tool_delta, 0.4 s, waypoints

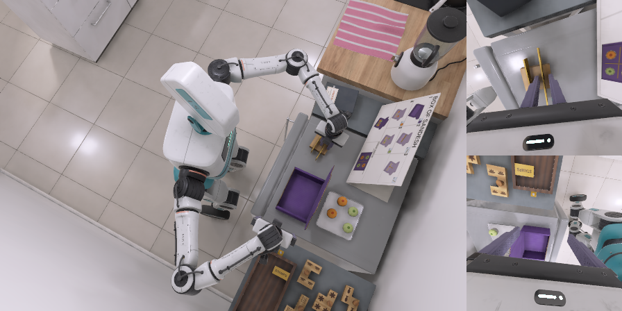R 41 1318 109, 10 98 19, -88 0 47, 128. L 286 1498 493, 0 100 0, 83 0 -56, 24. Base. Camera 2388, -9 95 29, 100 9 0

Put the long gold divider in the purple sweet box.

R500500500500500500500 L500500500500500500476 B500500500
